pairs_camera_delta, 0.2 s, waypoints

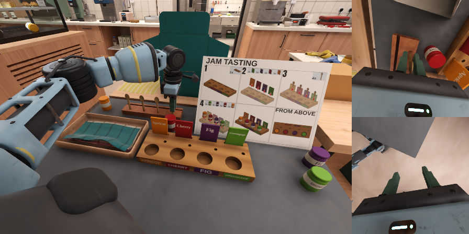R 386 287 46, 1 78 62, 90 -27 33, 60. L -12 -42 631, -1 79 61, -20 60 -78, 16. Base. Head 40 38. Camera 419, 0 -79 -62

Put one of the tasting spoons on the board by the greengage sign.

R: position x=+0 y=+0 z=+0 | L: position x=+0 y=+0 z=+0 grip=-6 | base forward=+0 left=+0 turn_left=+0.0
